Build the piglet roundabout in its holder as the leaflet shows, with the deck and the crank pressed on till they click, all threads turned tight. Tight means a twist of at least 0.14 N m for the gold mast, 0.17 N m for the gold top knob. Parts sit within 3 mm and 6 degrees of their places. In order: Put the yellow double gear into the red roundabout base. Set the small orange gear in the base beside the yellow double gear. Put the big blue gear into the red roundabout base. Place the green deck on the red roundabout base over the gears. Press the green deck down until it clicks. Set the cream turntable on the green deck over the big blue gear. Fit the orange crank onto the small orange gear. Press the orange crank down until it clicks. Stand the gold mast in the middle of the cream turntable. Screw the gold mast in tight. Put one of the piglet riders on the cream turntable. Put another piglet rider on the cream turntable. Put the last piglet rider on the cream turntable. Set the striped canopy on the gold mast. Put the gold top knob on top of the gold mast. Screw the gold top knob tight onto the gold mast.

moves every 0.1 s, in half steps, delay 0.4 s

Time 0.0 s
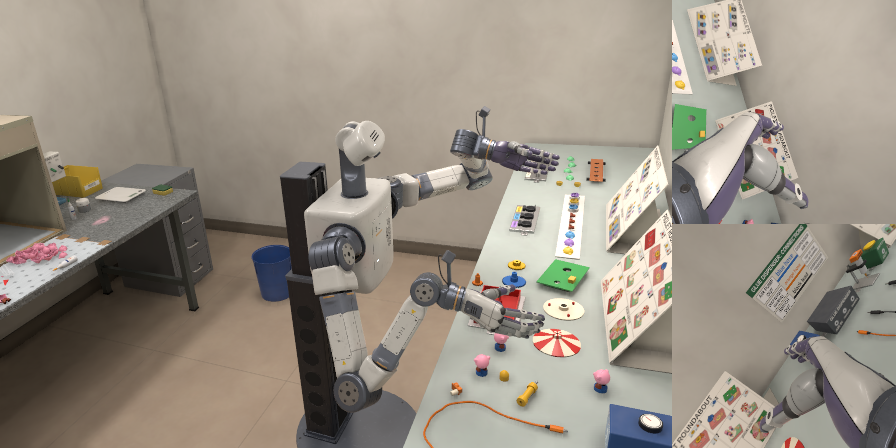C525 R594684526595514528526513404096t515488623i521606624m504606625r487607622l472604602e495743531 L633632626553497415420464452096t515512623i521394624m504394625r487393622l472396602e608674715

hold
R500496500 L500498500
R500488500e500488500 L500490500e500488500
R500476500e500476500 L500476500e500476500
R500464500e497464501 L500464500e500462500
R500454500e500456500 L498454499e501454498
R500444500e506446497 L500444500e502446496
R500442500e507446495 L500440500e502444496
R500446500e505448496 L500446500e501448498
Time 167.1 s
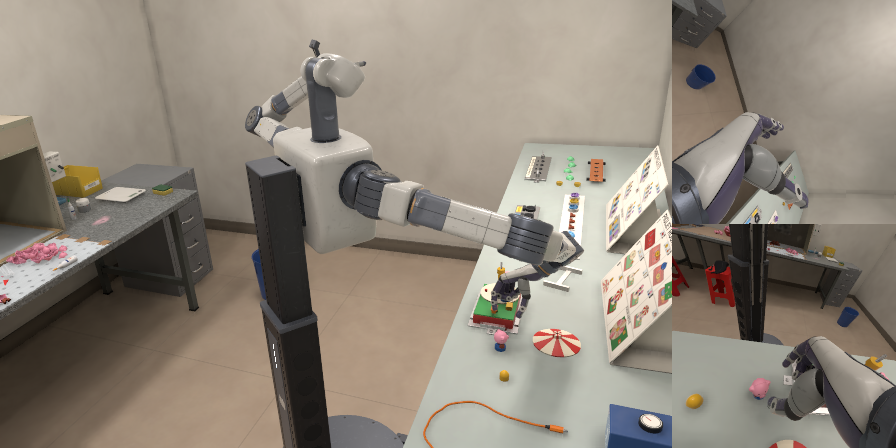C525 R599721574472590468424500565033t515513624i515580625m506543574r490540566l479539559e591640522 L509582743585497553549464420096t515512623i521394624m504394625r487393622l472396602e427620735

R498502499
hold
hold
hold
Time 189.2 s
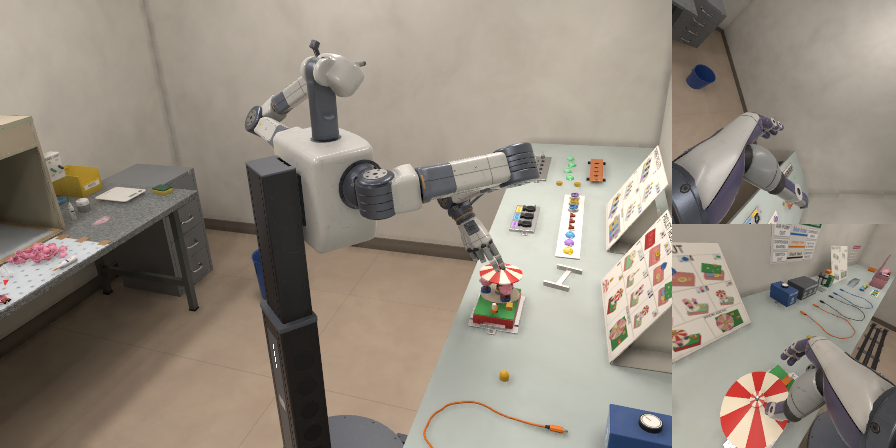C525 R596704608542591502504500400063t515509625i524588626m506585626r490540566l479540559e600619569 L509582743585497553549464420096t515512623i521394624m504394625r487393622l472396602e427620735

R476536373497496523500t500502499i500499499m500497499e482522362
R486536371497498523500t500508499i500497499m500495499r500500498l500500498e461542333
R496536369497498523500t500501500i500499500m500499500r501500500l500499500e437554314
R510536370498498521500t500498500m500501500r500500501e417544319
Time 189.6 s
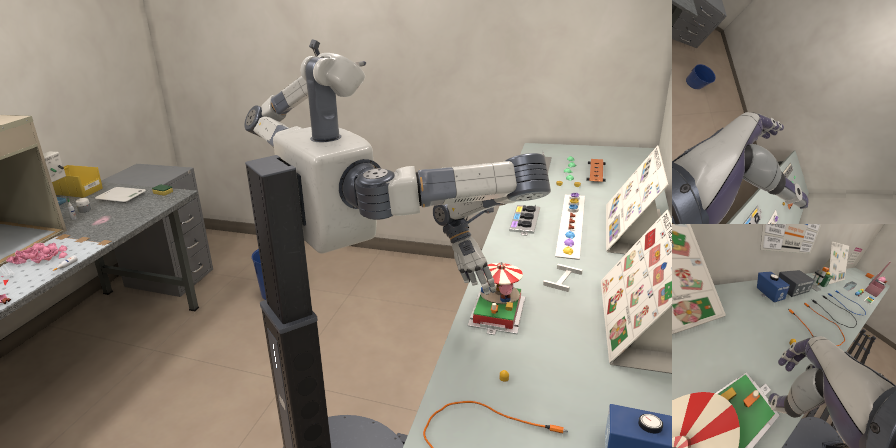C525 R587710588530595502507500400044t515518625i524577626m506577626r490540566l479540559e601620556 L509582743585497553549464420096t515512623i521394624m504394625r487393622l472396602e426620735

R519534370498496521500i500501500r500500501e402530338
R523536379499496520500t500498500m500501500e402518368
R523538395498496517500e416514402
R518536431e454508454
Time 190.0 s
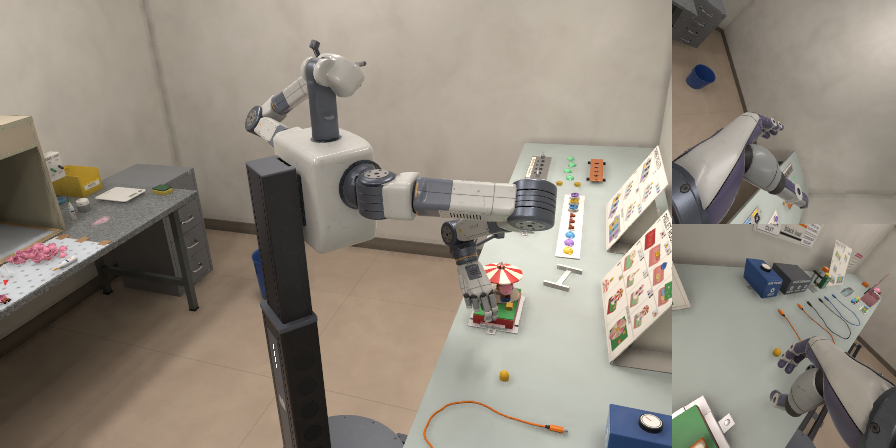C525 R583717564515599502509500400035t515523624i524574625m506572625r490540565l478539558e594626526 L509582743585497553548464420096t515512623i521394624m504394625r487393622l472396602e427620735

R509534466e489508492
R504524493499500502500e504506505
R500514500
R500506500
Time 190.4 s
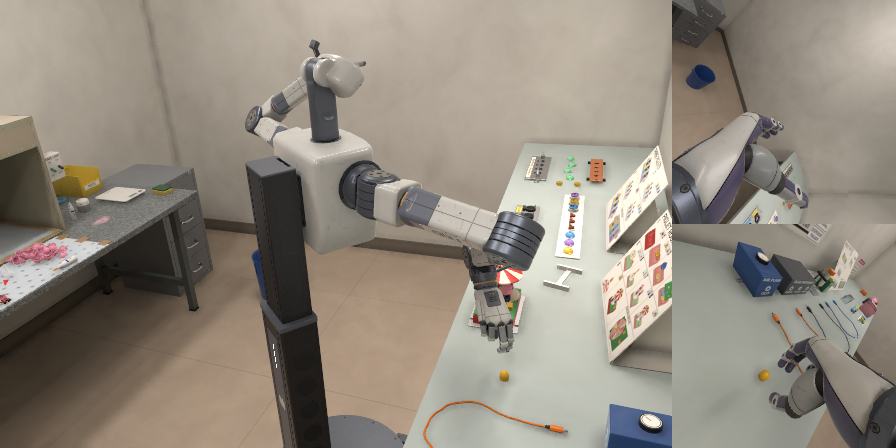C525 R587723542502600501511501401040t515519624i524574625m506574625r490540566l478539559e577631500 L509582743585497553549464420096t515512623i521394624m504394625r487393622l472396602e427620735

hold
hold
hold
hold
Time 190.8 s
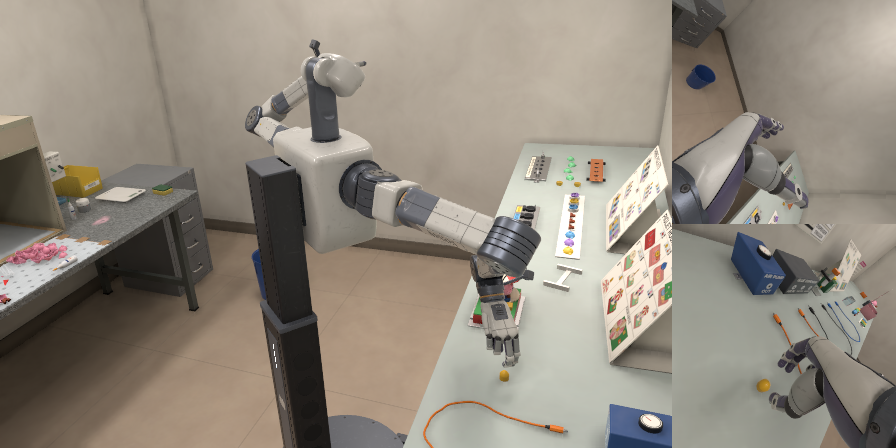C525 R588728537500600500511500401040t515519624i524574625m506574625r490540566l478539559e575632498 L510582743585497553549464420096t515512623i521394624m504394625r487393622l472396602e427620735

R504522502
R504544502
R504556502499500497500
R504550502
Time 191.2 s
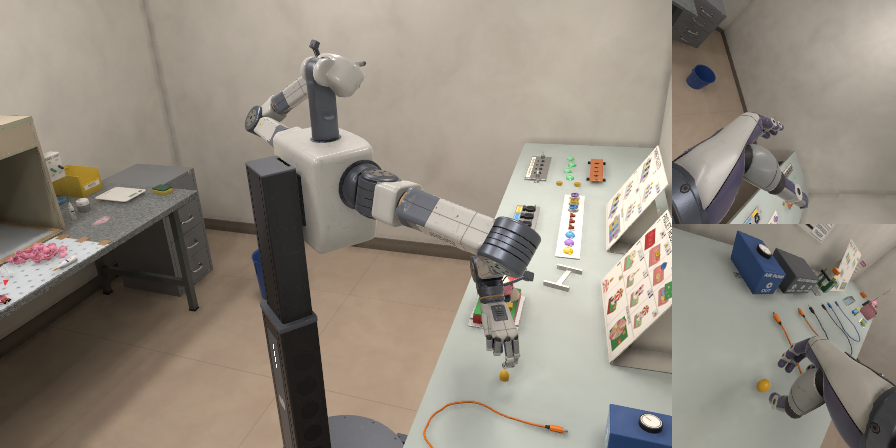C525 R588729537500600500511500401040t515519624i524574625m506574625r490540566l478539559e575632499 L509582743585497553549464420096t515512623i521394624m504394625r487393622l472396602e427620735

R502544501
R500538500
R500524500
hold
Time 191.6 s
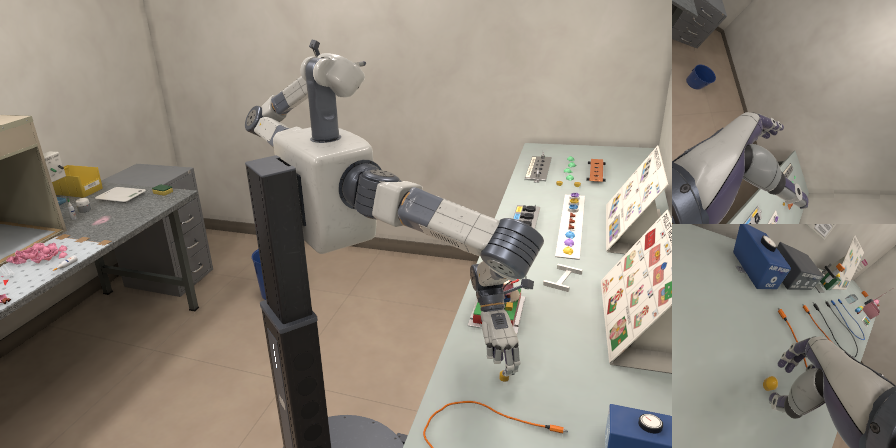C525 R588736537500600500511500401040t515519624i524574625m506574625r490540566l478539559e578635502 L509582743585497553549464420096t515512623i521394624m504394625r487393622l472396602e427620735

hold
Rt500506500i500495500m500494500
Rt500512500i500489500m500488500
Rt500511500i500489500
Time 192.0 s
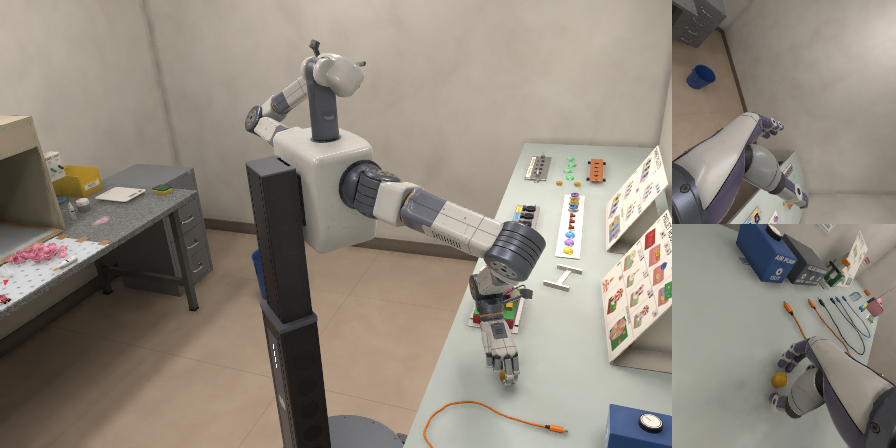C525 R588742538501600500511500401040t515519624i524574625m506574625r490540566l478539559e580638505 L509582743585497553549464420096t515512623i521394624m504394625r487393622l472396602e427620735

Rt501510498i500496499m500496499r500500499
Rt500498500i500497500m500499500r500501500
Rt501512496i499493498m500492497r500500499
Rt503527490i498485496m499484494r500500497l501501498
Rt504537482i497482493m499482491
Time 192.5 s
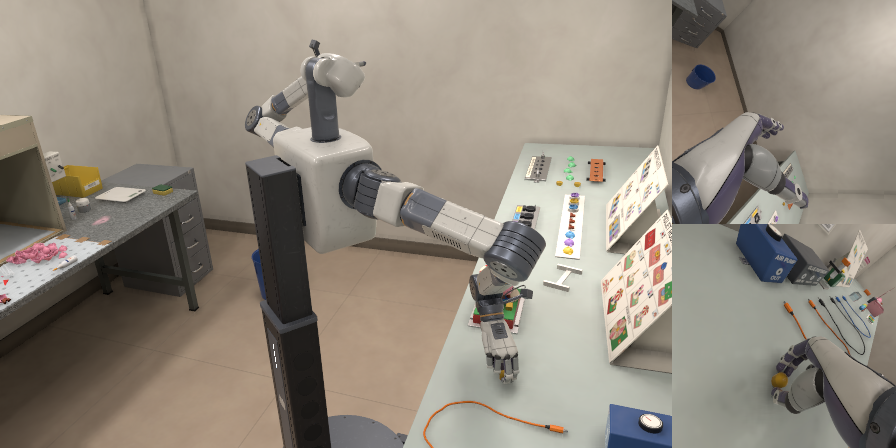C525 R588742538501600500511500401021t515529624i524565625m506564625r490540566l478539559e580638505 L509582743585497553549464420096t515512623i521394624m504394625r487393622l472396602e427620735

Rt503532486i498485494m499485493r500500497l501501497
Rt502524491i498488496m500487495r500500497
Rt501517494i499491497m501490496l500500498
Rt500515496i499493498m501492497r500500497l500500498
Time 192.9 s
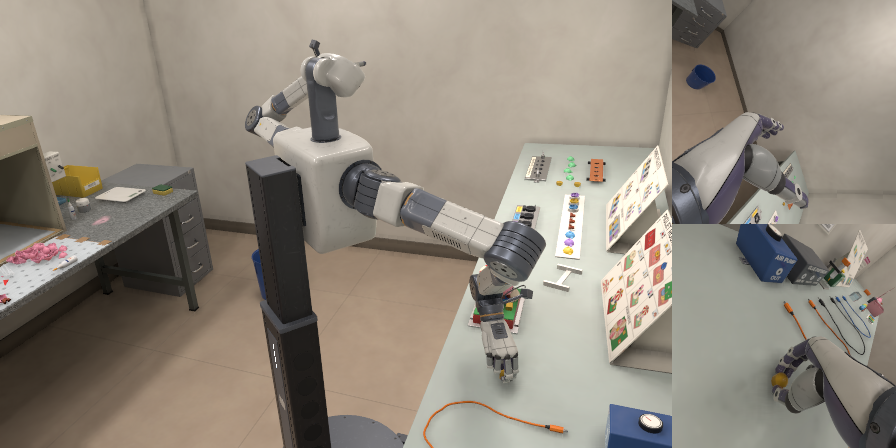C525 R588742538501600500511500401016t515531623i524562625m506562625r490540565l479539559e580638505 L509582743585497553549464420096t515512623i521394624m504394625r487393622l472396602e427620735

Rt500512497i499495499m500493498l500500498
Rt500510497i499496499m500495498r500501497l500501498
R500490500500498500500t500507498i499498499m500496498l500501498
R501472503t500506498l500501498
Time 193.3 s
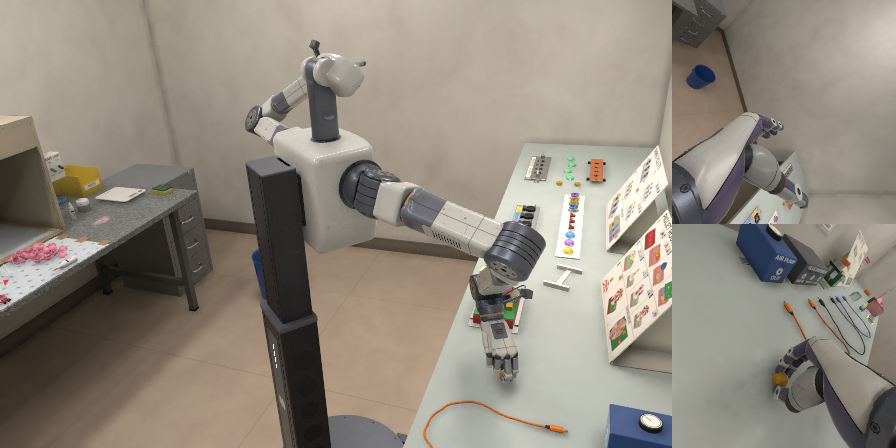C525 R588742538501600500511500401015t516532624i524562625m506562625r490540561l479540555e580638505 L509582743585497553549464420096t515512623i521394624m504394625r487393622l472396602e427620735

R504456518500492500500r499501499
R507450542500480500500t500510497i499496499m500494498l500501499
R514448573500466500500t500513497i499495499m500493498r500501499
R520448599500456500500t501514496i499494498r500501499
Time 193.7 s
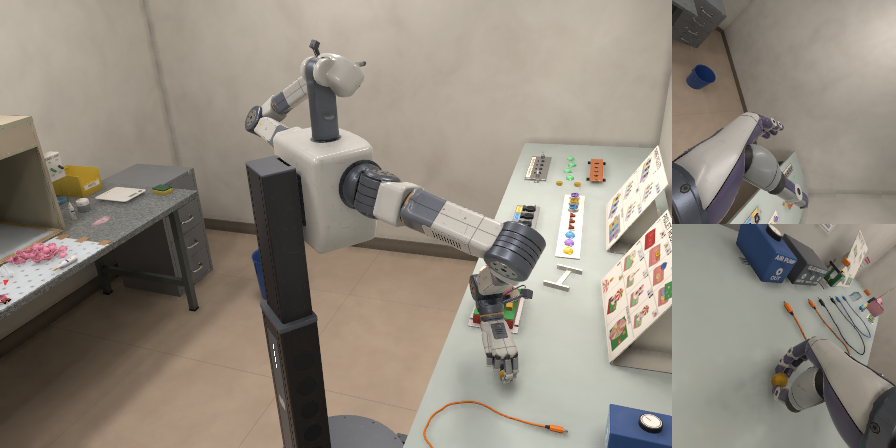C525 R588741538501600500512500401017t515530624i524562625m506563625r490541558l478541552e580637504 L509582743585497553549464420096t515512623i521394624m504394625r487393622l472396602e427620735

R526446615500450500500m499492497r500501499
R525448619500446500500t501513496
R525446619500444500500t501512497i499495499m499493497
R524448619500444500500
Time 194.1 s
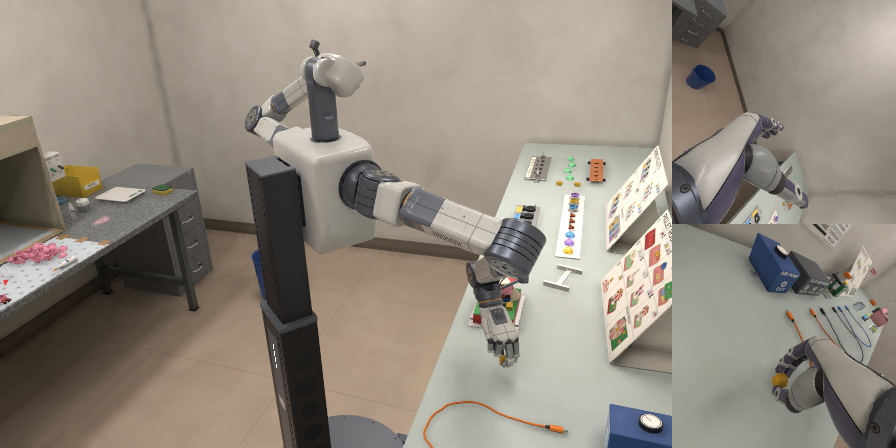C525 R590733544501600500523500403017t515531624i524562625m507563625r490542557l478542551e581636505 L509582743585497553549464420096t515512623i521394624m504394625r487393622l472396602e427620735

R524446619500446500500t500511497e541474578
R525446621500444500500
R525446619500446500500t500510497i499496499m501494498
R525446619500444500500t500509497m501495498
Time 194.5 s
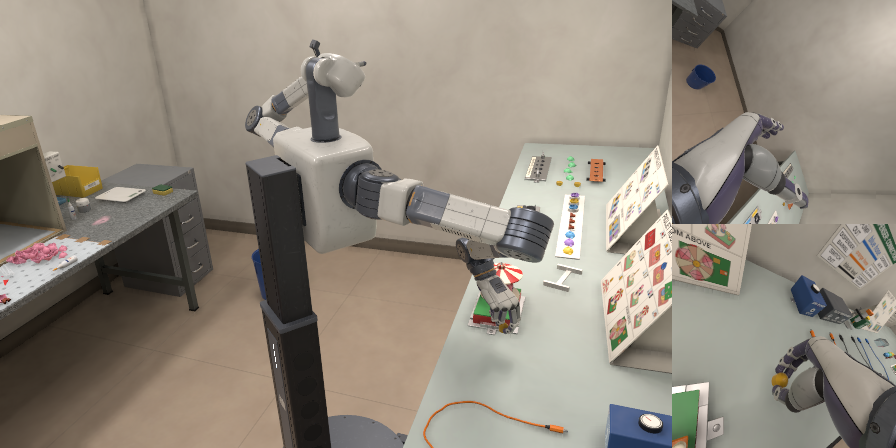C525 R595723566501600500554500416017t515531624i524562625m506563625r490543556l478542551e589635517 L509582743585497553549464420096t515512623i521394624m504394625r487393622l472396602e427620735

R524446619502446501500
R525446617503446499500t500509498i500497499
R524450610503450499500i500496499
R520460596501456498500t500511497m499494498
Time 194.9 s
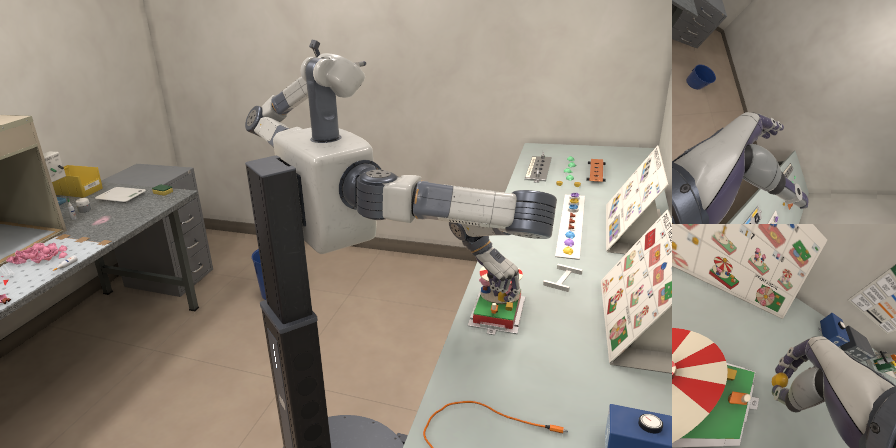C525 R599713588500600500580500440017t515531624i523562625m506563625r490543556l478542551e596629532 L509582743585497553549464420096t515512623i521394624m504394625r487393622l472396602e427620735

R513478570500468500500t501513496i499495498m499493497
R508498540500480500500t501514496
R504510518t501511497
R502512505502496501500t500509497i499497499m500495498
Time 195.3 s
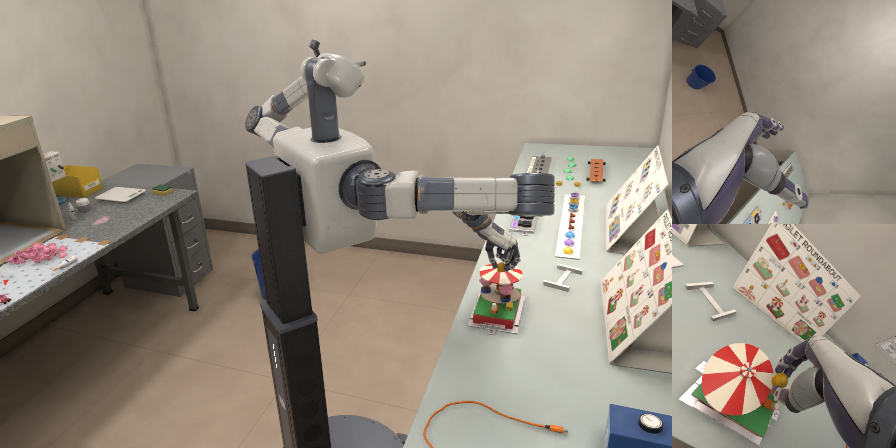C525 R604703610500600501596500471017t515530624i524562625m507563625r490543556l478542551e600623543 L509582743585497553549464420096t515512623i521394624m504394625r487393622l472396602e427620735

R501508503t500510497i499496499m500494498
Rt500511497
R502502501501500498500t501512497i499495499
R500500500
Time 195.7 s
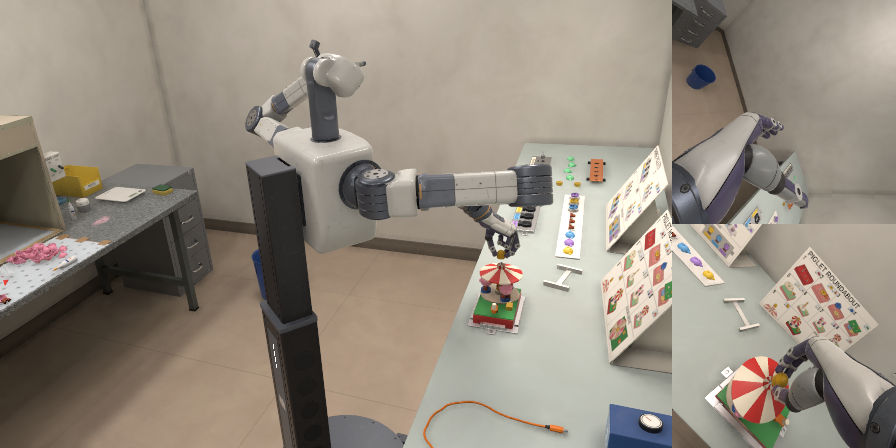C525 R606701620500600500599500487017t515531624i524562625m506563625r490543556l478542551e600621549 L509582743585497553549464420096t515512623i521394624m504394625r487393622l472396602e427620735

hold
Rt500511497
Rt500510497
Ri499496499
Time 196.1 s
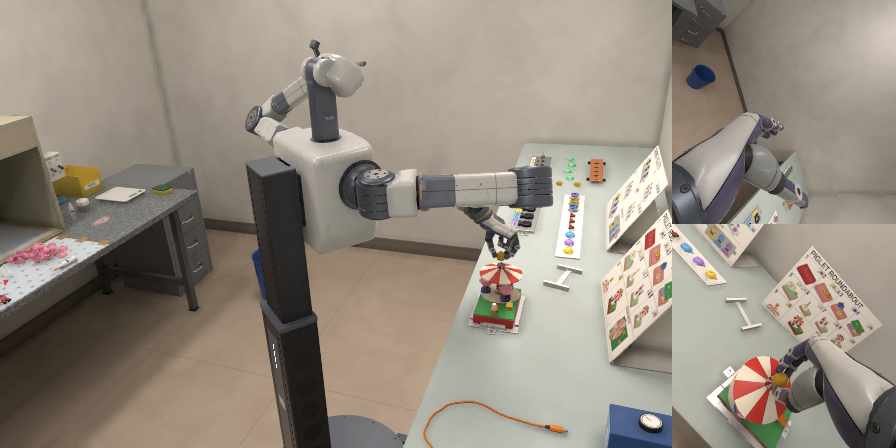C525 R606702620500600501599500487017t515531624i524562625m506563625r490543556l478542551e600622549 L509582743585497553549464420096t515512623i521394624m504394625r487393622l472396602e427620735

Rt500509498m500494498
hold
R502506501498500499500
R502514501i500497499m500495498
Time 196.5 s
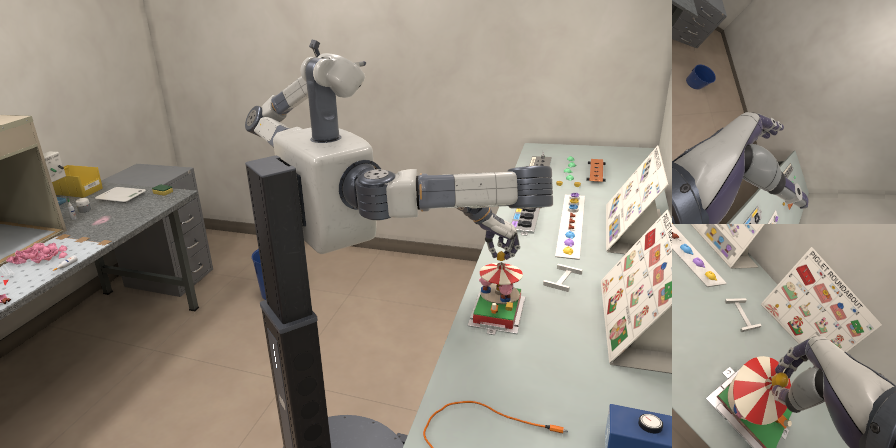C525 R606702620501600501599500487017t515531624i523562625m506563625r490543556l478542551e600622549 L509582743585497553549464420096t515512623i521394624m504394625r487393622l472396602e427620735

R502518501497500501500t500508498
R500518500m500496498
R500512500500506500500t500507498
R498506499500514500500
R500502500500536500500t500508498
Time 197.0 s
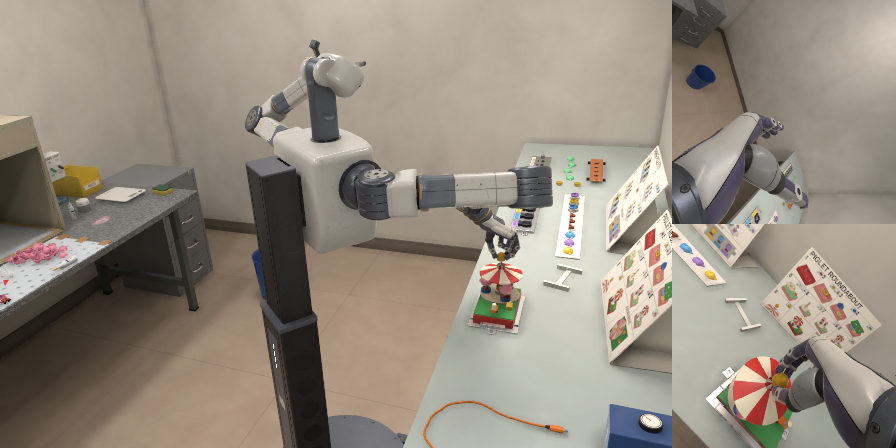C525 R606703620501600500599499487017t515530624i523562625m506563625r490543556l478542551e600623549 L509582743585497553549464420096t515512623i521394624m504394625r487393622l472396602e427620735

R502500501500560500500t501509498m500495499e503514547
R502500501500586500500m500494498
R502500501500604500500t501510497i499496499e500514570
R500500500500614500500t501511497i499495499m500493498e497494580
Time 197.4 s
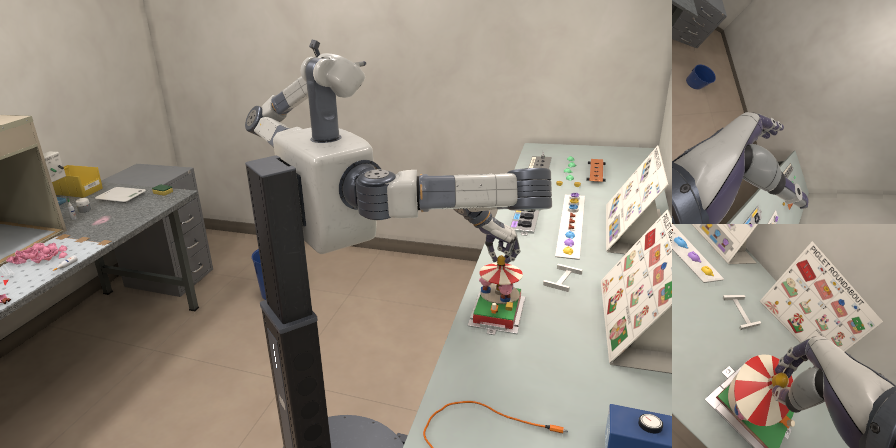C525 R606706620501600500599499484017t514530624i524562625m506563625r490543556l478542551e601624551 L509582743585497553549464420096t515512623i521394624m504394625r487393622l472396602e427620735

R500500500500616500500t501512496i499495498m500493497e496472577
R500498500500616500500i499494498e495474565
R500498500500616500500t501511497i499495498e493486544
R500498500500616500500t501512497i499494498
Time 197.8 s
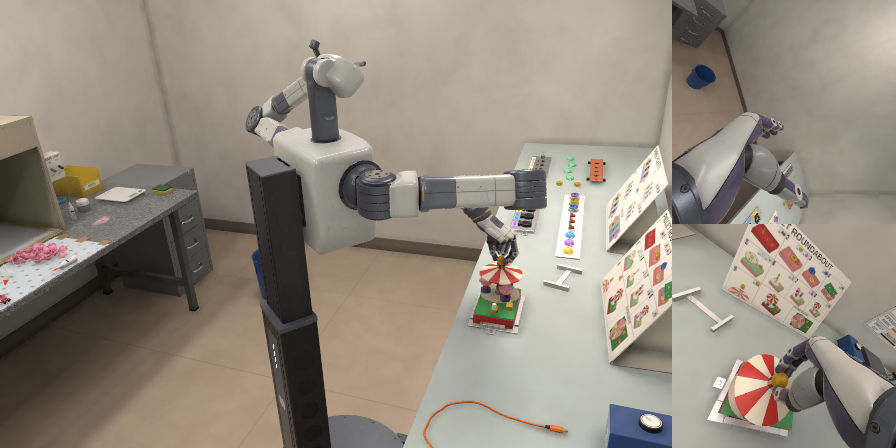C525 R606706620500600500579500439017t515531624i524562625m506563625r490543556l478542551e601628561 L509582743585497553549464420096t515512623i521394624m504394625r487393622l472396602e427620735

R501498498500616500500t501514496i499493498m500491497
R501498498502616501500
R501498498502616501500t502514496i499494498
R499498497502616501500t502513496
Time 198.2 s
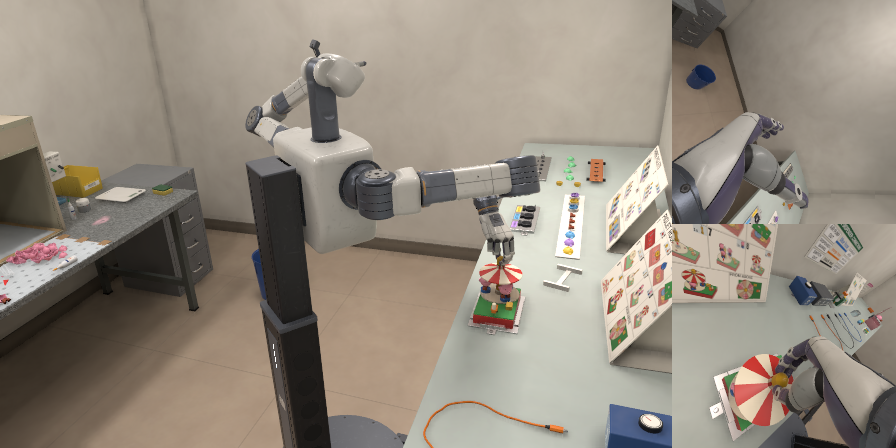C525 R607706620501600500516500401017t515531624i524562625m506563625r490543556l478542551e600624573 L509582743585497553549464420096t515512623i521394624m504394625r487393622l472396602e427620735

R499498497500616500500t502512497i499495499m499492497e505514448
R499498497500616500500t502511497
R498498499501616498500i499496499m499493497
R498498499503616499500t501509497m500494497
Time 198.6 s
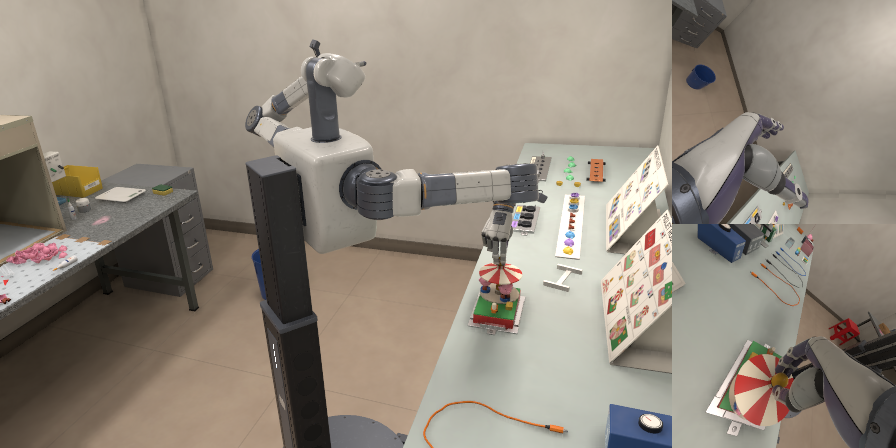C525 R607706620501600500436500423017t514531624i524562625m507563626r490543556l478542551e600630569 L510582743585497553549464420096t515512623i521394624m504394625r487393622l472396602e427620735

R498498499503616499500t501508498i499497499
R498500499502616501500m500495498
R498498499502616501500t501510498i499496499m499494498
R498498499503618499500t501511497i499496498
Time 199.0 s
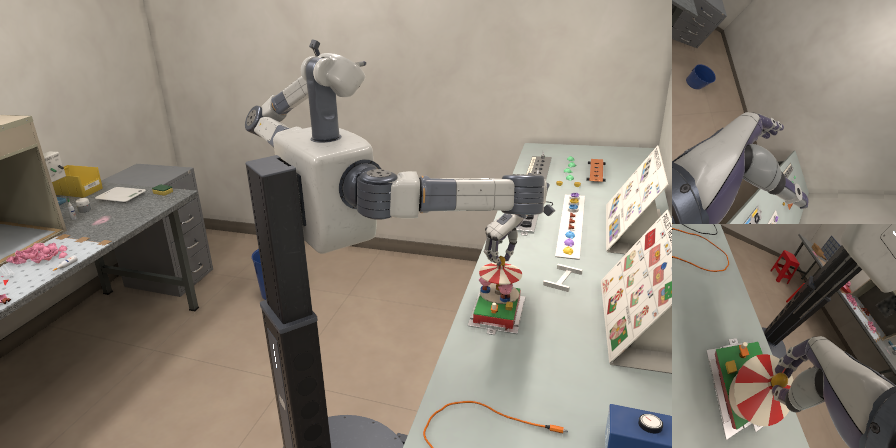C525 R607706620501600499402501478017t515531624i524562625m506563626r490543556l478542551e601632560 L509582743585497553549464420096t515512623i521394624m504394625r487393622l472396602e427620735

R500498500503614499500
R500498500503602499500t501510497
R499498502503584499500m500493497
R499498502501558498500t501512497i499494499m500492497
